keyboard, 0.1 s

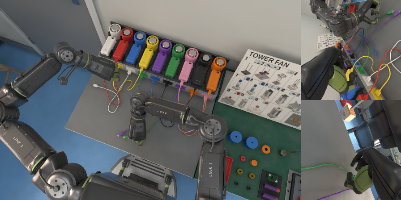R -59 933 134, -27 96 -4, 15 0 -99, 8, tips 17 30 107, 18 64 108, 7 43 74, -10 40 66, -21 39 59. L -158 767 376, 26 88 40, -84 1 54, 10, tips 17 -29 106, 18 -65 107, 6 -44 74, -10 -40 66, -22 -39 60. Base. Camera 951, 1 95 32, 100 -1 0

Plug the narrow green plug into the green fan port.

L> d1 x1
